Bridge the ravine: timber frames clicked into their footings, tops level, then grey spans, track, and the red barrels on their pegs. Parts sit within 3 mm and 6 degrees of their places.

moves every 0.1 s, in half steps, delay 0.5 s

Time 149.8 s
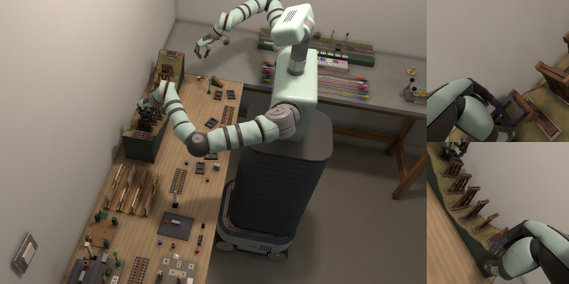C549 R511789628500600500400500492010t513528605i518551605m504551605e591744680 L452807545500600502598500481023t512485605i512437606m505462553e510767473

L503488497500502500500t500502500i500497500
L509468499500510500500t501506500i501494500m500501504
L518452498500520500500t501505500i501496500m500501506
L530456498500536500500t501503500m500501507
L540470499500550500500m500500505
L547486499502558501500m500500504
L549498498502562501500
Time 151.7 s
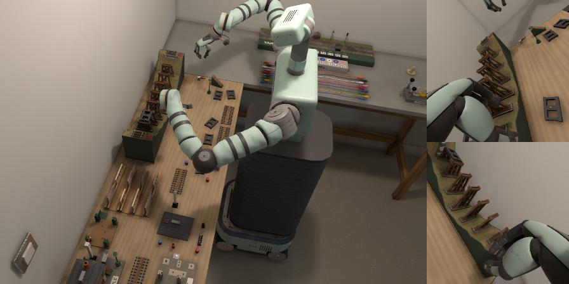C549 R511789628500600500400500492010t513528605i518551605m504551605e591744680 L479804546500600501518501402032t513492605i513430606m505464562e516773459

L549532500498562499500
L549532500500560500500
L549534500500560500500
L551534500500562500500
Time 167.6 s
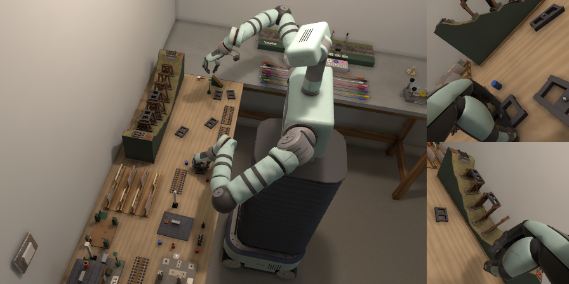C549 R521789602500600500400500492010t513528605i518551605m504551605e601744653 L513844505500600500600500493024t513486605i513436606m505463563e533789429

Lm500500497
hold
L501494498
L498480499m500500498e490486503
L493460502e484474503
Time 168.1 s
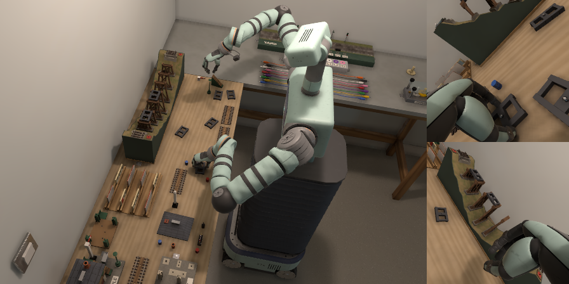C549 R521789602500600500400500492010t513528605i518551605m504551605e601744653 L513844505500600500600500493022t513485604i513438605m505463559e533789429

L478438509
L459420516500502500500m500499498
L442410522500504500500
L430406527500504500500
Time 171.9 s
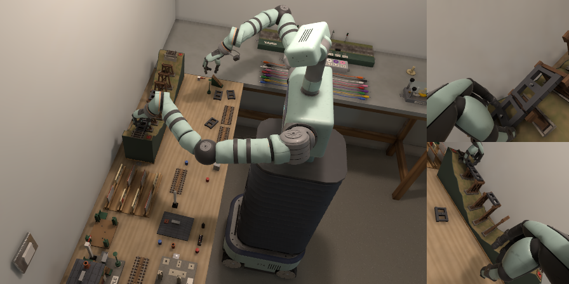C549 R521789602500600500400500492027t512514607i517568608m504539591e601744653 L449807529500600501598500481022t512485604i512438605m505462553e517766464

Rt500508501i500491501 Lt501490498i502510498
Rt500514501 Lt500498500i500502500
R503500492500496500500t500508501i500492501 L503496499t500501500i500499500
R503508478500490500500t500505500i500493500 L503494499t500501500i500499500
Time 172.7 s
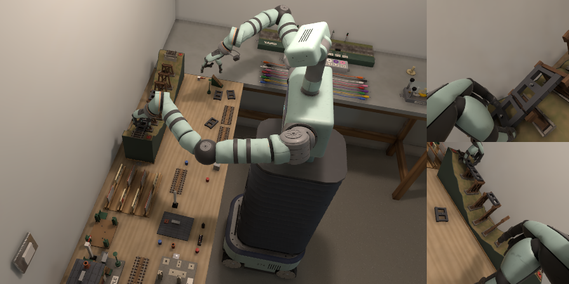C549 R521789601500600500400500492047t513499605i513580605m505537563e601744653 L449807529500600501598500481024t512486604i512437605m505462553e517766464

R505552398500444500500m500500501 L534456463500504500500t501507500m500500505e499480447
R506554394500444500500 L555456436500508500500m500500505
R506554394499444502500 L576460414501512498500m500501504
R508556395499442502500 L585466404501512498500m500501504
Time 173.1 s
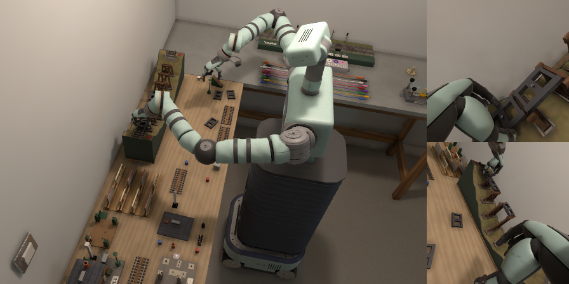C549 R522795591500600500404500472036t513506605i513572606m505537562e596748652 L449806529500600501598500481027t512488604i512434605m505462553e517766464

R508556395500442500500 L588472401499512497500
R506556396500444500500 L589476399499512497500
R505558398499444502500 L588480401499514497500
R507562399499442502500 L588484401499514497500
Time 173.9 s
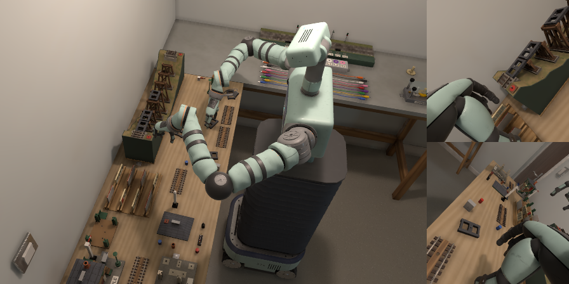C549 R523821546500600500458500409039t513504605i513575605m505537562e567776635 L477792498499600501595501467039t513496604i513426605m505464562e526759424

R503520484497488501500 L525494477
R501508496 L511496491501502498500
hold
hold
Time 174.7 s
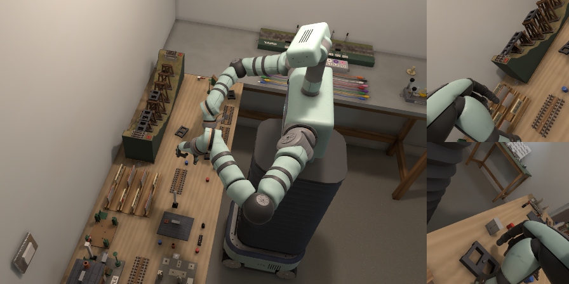C549 R524838522500600500504500400039t513504605i513575605m505537562e554790610 L498789474500600500590500457039t513496604i513426605m505464562e554746398

R503522503500502500500t500504500i500494500
R503516503i500495500
R502510501t500504500i500495500
Rt500504500i500495500
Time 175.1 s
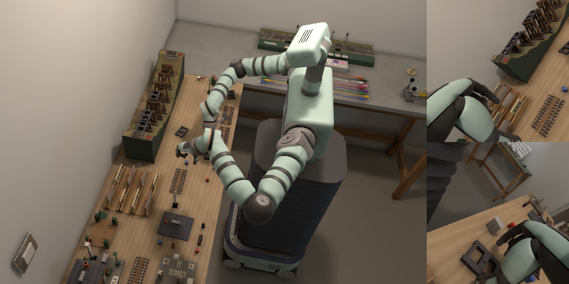C549 R524839522500600500504500400035t513506605i513572605m505537562e554790610 L498789473500600501590500457039t513496604i513426605m505464562e554746397

Rt500504500i500496500
Rt500504500i500496500
Rt500505499i501495499m500500499
Rt500511498i501489498m500500497
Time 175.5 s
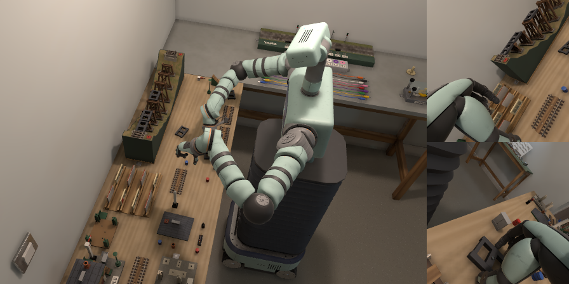C549 R525844523500600501503501400027t513511605i513565605m505537562e556792610 L498789474500600500590500457039t513496604i513426605m505464562e554747397

Rt501516497i502484496
Rm500500497
Rt501516497i502483496m500500497
R501496503
R496482507500504500500m500500497
R486462510500512500500
R466442520500526500500
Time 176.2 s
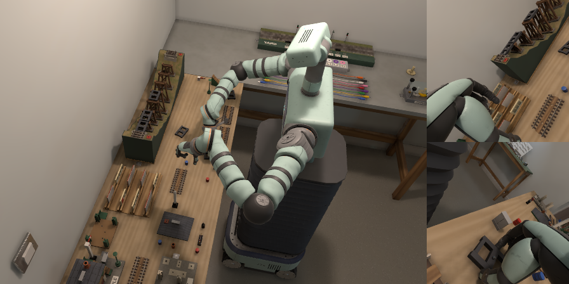C549 R525844522500600500503500400022t513515604i513562605m505537560e556793609 L498789474500600500590500457039t513496604i513426605m505464562e554747398

R447430533500542500500m500500498
R431426540499552502500
R424426544499556502500e493460521
R423430546500560500500m500501498
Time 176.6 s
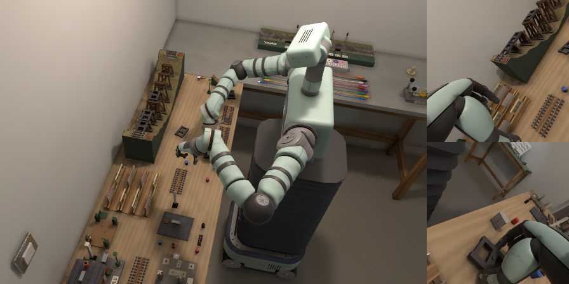C549 R524842523500600500501500400022t513515604i513562605m505537556e555792610 L498789474500600500590500457039t513496604i513426605m505464562e554747398

R423434546500560500500
R421438545499560502500
R421440545499560502500
R421444545500560500500
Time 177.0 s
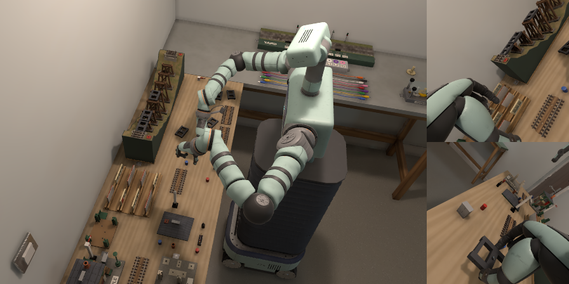C549 R511827530500600500468500405022t513515604i513562605m505537554e553783615 L498789474500600500590500457039t513496604i513426605m505464562e554747397

R421448545500560500500
R421454545501560503500
R421458545501560503500
R421464545502560501500
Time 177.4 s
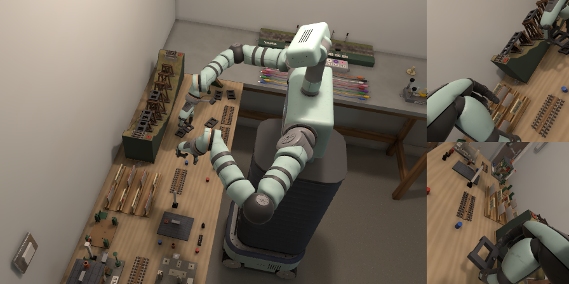C549 R493814540500600500430500429023t513515604i513562605m505538553e551774618 L498789474500600500590500457039t513496604i513426605m505464562e554747397

R424472544500560500500
R434488539501554503500
R447504533501544503500
R465518522501528503500
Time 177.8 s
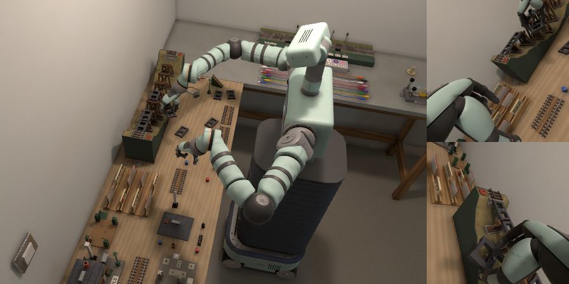C549 R475803550501600500406500467023t513515604i513562605m505538553e547765614 L498789474500600500590500457039t513496604i513426605m505464562e554746397

R485524512502512501500
R498518506502504501500
hold
hold
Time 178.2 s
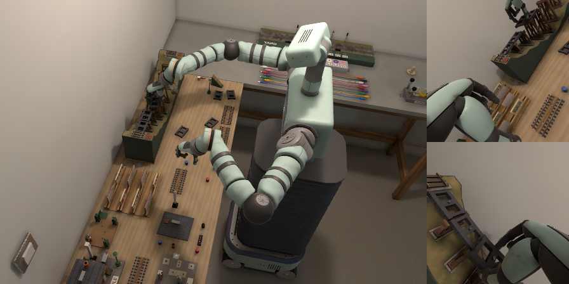C549 R459799559501600499400501509023t513515604i513562605m505538553e542759604 L498789474500600500590500457039t513496604i513426605m505464562e554746397

hold
R504502501
R502506501498500499500
R502510501
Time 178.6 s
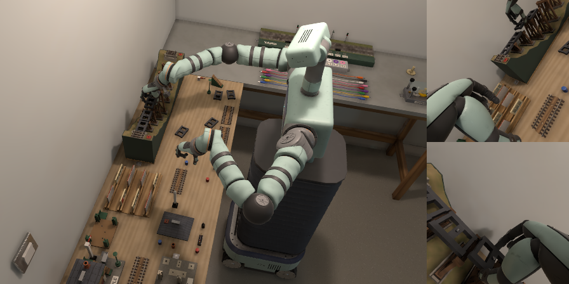C549 R455803561500600500402500518023t513515604i513562605m505538553e540761599 L498789474500600500590500457039t513496604i513426605m505464562e554746397

R504510501
R503508503
R503504503
R504502501
hold
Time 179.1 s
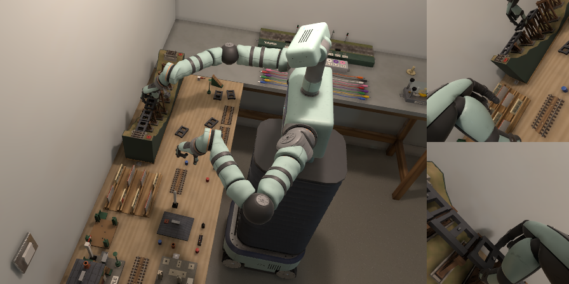C549 R455804561500600500402500518023t513515604i513562605m505538553e540761599 L498789474500600500590500457039t513496604i513426605m505464562e554746397

hold
R504496501t502513498i501488498
Rt500504500i500496500
R504494501t500499500i500501500
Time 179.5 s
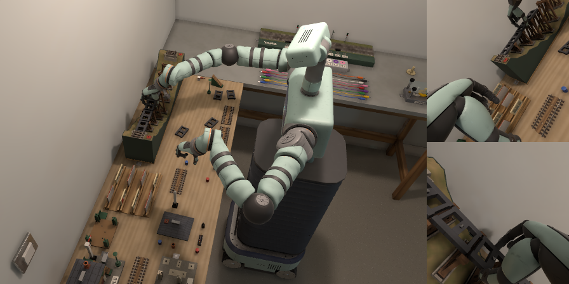C549 R455807561500600499402501518023t513515604i513562605m505538553e540762599 L498789474500600500590500457039t513496604i513426605m505464562e554746397

Rt500499500i500501500
R503492503t500498500i500501500
R504486501t500498500i500502500
R510466501500502500500t500494500i500506500m500500501
R521448501500504500500t500492500i500509500m500499505
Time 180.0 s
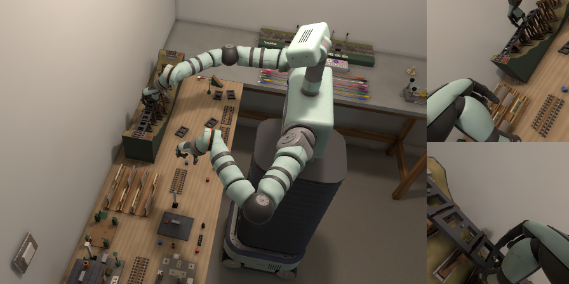C549 R455807561500600499402501518023t513514604i513562605m505538553e540763599 L498789474500600500590500457039t513496604i513426605m505464562e554746397

R548450495500512500500i500508500
R574468493500520500500m500500505
R589500492500522500500m500500505e514492539
R592534491500524500500i500501500m500500504
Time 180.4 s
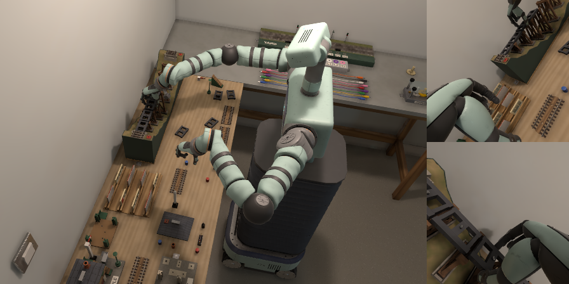C549 R455806561501600499402501518027t513512605i513564605m505538553e540762599 L498789474500600500590500457039t513496604i513426605m505464562e554746397

R587566492501524498500m500500503
R578590493501520498500m500500502
R563606494501516498500
R547612497501512498500
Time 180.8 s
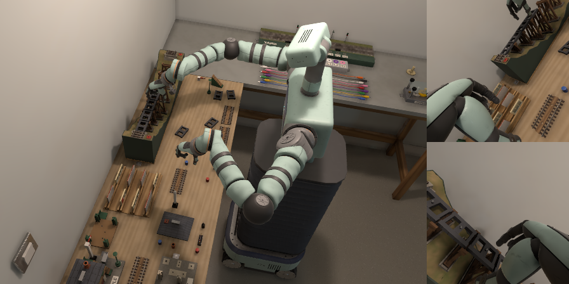C549 R464797560500600499404500527038t513505605i513573605m505537558e542758605 L498789474500600501590500457039t513496604i513426605m505464562e554746397

R532604498501508498500
R519588500500504500500
R510562501
R504536499
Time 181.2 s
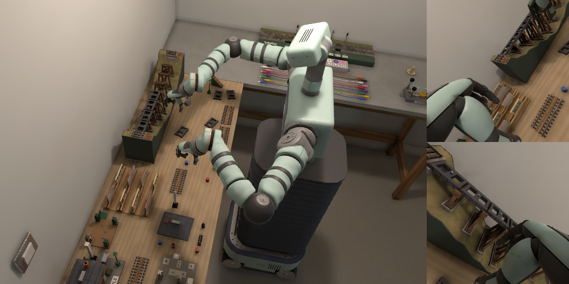C549 R482810558499600500409499542039t513504605i513574605m505537562e545762611 L498789474500600500590500457039t513496604i513426605m505464562e554746397

R504514501
R503502503
hold
hold
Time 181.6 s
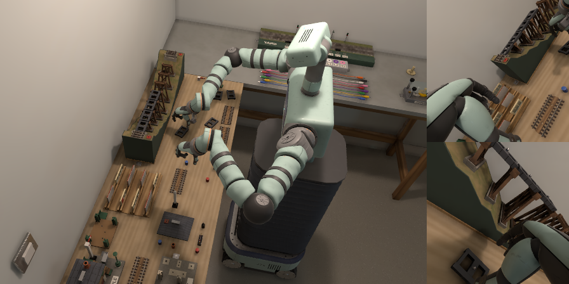C549 R489833557500600500412500548039t513504605i513574605m505537563e548775610 L498789474500600500590500457039t513496604i513426605m505464562e554746397

hold
hold
R502506501t500504500i500494500
R504514499498502499500
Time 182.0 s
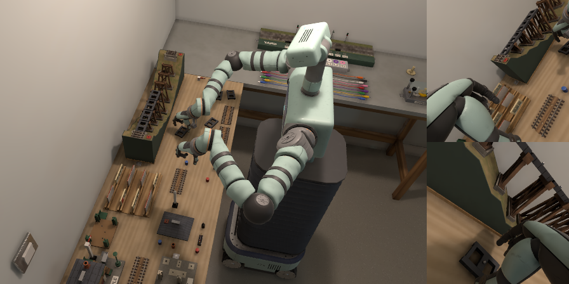C549 R490838557500600500412500548039t513504605i513574605m505537563e548778609 L498789474500600500590500457039t513496604i513426605m505464562e554746397

R504520499t500504500i500495500
R503520499500500500500t500504500i500495500
R502516501i500495500
R503512503t500504500i500495500
Rt500504500i500495500
Rt500504500i500495500
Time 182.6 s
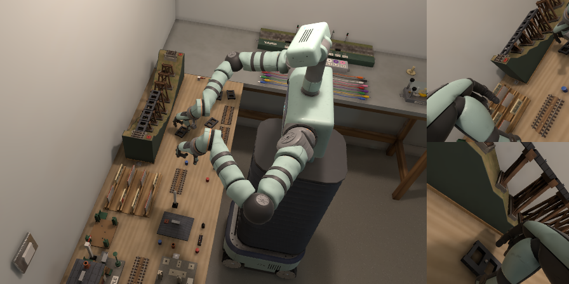C549 R490840557500600500413500549034t513506605i513570605m505537563e549779609 L498789474500600500590500457039t513496604i513426605m505464562e554746397

Rt500504500i500495500
Rt500502500i500497500
Rt500508499i501492498m500500498
Rt501514498i502486497m500500497
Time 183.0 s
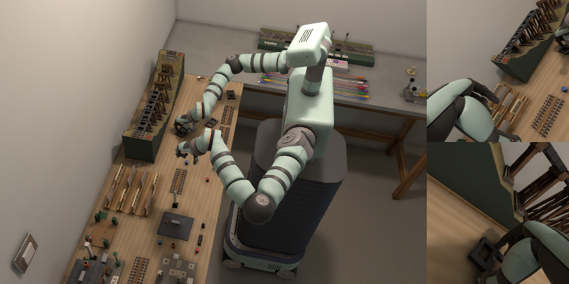C549 R490844557500600500413500549028t513510605i513565605m505537563e549782608 L498789474500600500590500457039t513496604i513426605m505464562e554746397

Rt501516497i502484496
Rt501518496i502484496m500500497
R502496501t501517497
R502480501i502483496m500500497e493484502
R501458503
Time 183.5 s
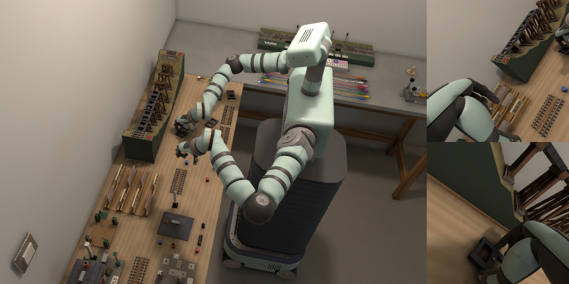C549 R490844557500600500413500549023t513513605i513562605m505537561e549782608 L498789474500600500590500457039t513496604i513426605m505464562e554746397

R497430509500498500500
R490406516500496500500m500500498
R482392528500494500500
R472388539500492500500
R462392550500488500500m500500498
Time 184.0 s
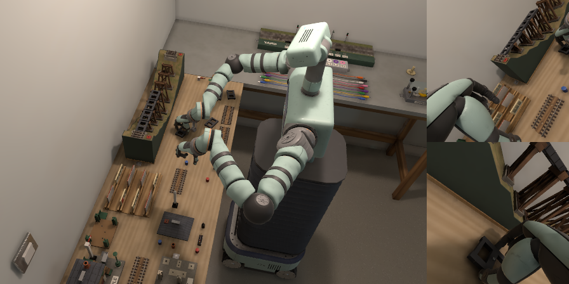C549 R490843557500600500413500549022t513514604i513561605m505537558e549780608 L498790474500600500590500457039t513496604i513426605m505464562e554746397

R454400560500484500500
R446412571500482500500
R442426577500480500500
R439448581500480500500
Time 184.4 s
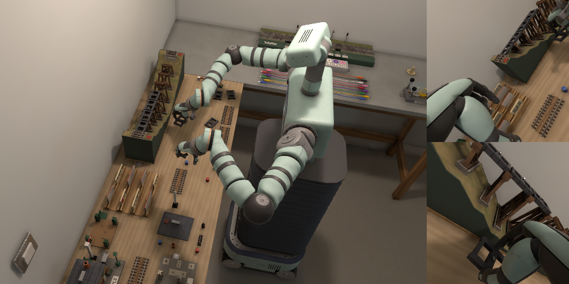C549 R487824560500600500411500546022t513514604i514561605m505537555e548770613 L498789474500600501590500457039t513496604i513426605m505464562e554746397

R439468581499480502500
R449500569499484502500
R461528552501488503500
R479538531501492503500
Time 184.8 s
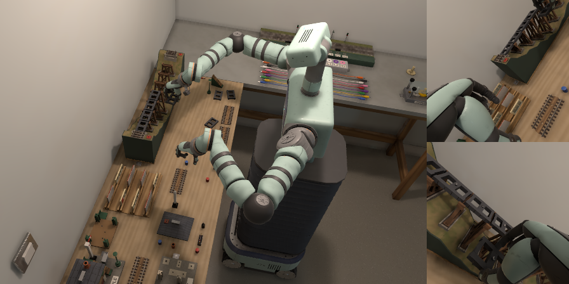C549 R477803573500600500407500536022t513514604i514561605m505537553e550759620 L498789474500600501590500457039t513496604i513426605m505464562e554746397

R494532513
R501518503
hold
hold
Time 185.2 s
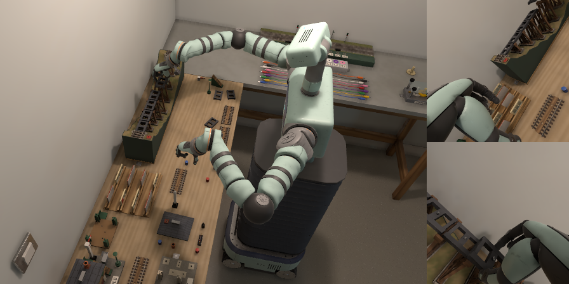C549 R464797589501600499403501522022t513514604i514561605m505537553e551758622 L498789474500600500590500457039t513496604i513426605m505464562e554746397

hold
R502502501
R502506501503500499500
R502510501
